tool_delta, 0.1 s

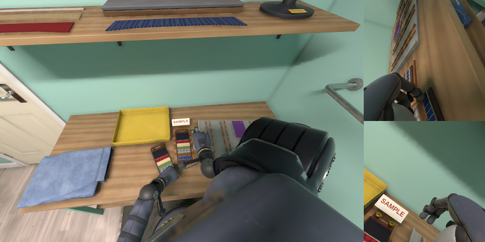R 66 620 361, -6 87 50, -11 -50 86, 60, tips 15 9 124, 24 84 125, 6 84 125, -10 40 66, -21 39 59. L -68 777 235, -19 86 47, -90 4 -44, 45, tips 12 -6 126, 14 -87 128, 6 -44 65, -10 -41 58, -21 -41 52. Base. Head -42 52. Camera 795, 0 79 62, 100 0 0

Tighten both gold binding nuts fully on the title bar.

R500500500500500500498t500502500i500498500m500498500r500500499l500500500 L503501504500501500485t503483501i502516501m500500499r500500500l500500499 B500500500
